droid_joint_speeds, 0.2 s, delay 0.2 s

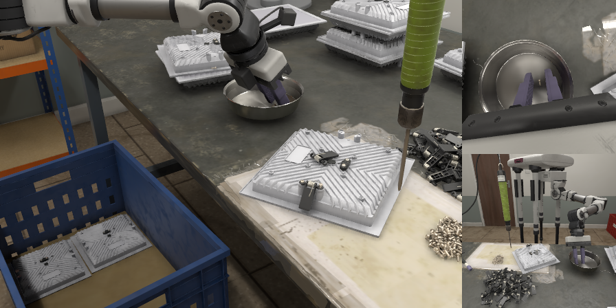R joints -9 84 91 96 121 71 -55, 742 -408 30, 41 -30 -86, -60 -80 0, 22. Torso joints 546. Camera -71 -542 417, 82 23 -52, 25 -97 -3

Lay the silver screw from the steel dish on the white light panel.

[0.02, 0.02, 0.00, -0.02, -0.02, 0.03, 0.01, 0.94, 0.000]
